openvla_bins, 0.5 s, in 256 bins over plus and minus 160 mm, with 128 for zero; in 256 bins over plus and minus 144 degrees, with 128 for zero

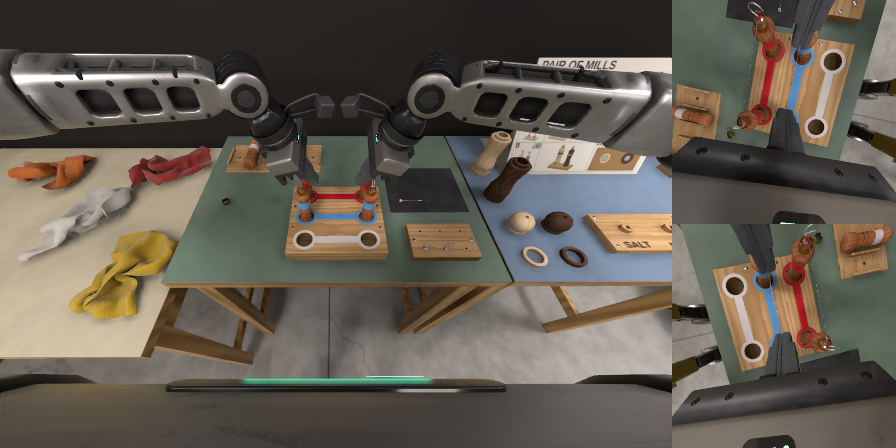R 54 -95 467, -35 39 85, 1 -91 42, 0. L -49 -95 466, 34 39 86, 0 91 -42, 0. Base. Head 0 55. Camera 491, 0 -57 -82

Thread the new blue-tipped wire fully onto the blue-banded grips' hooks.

128 125 132 95 128 128 0 129 125 131 95 128 127 0 128 128 128 128 128
